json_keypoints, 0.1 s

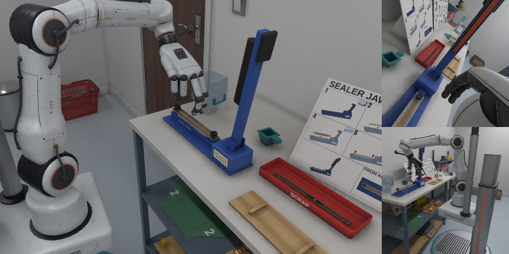R 513 110 172, 0 -1 -100, 16 -99 1, 89, tips 21 11 177, 33 122 178, 9 121 178, -14 57 94, -31 55 84. Base. Camera 98 -782 670, 37 77 -52, 90 -43 1
{"arm": {"points": [512.7, 110.5, 291.7, 504.1, 163.6, 171.3, 521.7, 55.9, 172.0], "thumb": [21.4, 11.4, 176.6], "index": [33.4, 122.1, 178.4], "middle": [9.0, 121.4, 178.3], "ring": [-13.7, 57.4, 93.9], "little": [-30.6, 55.4, 84.2]}, "base": [0.0, 0.0, 0.000]}

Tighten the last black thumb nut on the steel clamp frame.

{"arm": {"points": [505.0, 116.4, 291.9, 493.5, 170.2, 171.9, 517.6, 63.0, 171.9], "thumb": [21.3, 11.5, 176.6], "index": [33.4, 121.7, 178.3], "middle": [9.0, 121.1, 178.3], "ring": [-13.7, 57.5, 94.1], "little": [-30.4, 55.4, 84.3]}}
